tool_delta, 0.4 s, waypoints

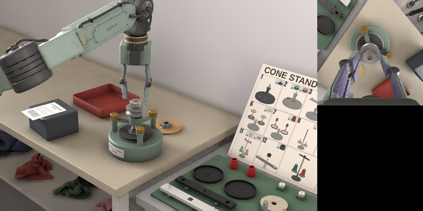R -52 588 1367, 0 100 0, -100 0 5, 48. Base. Camera 1571, 1 42 91, 100 -2 0

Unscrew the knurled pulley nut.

R500499517500500533500 B500500500
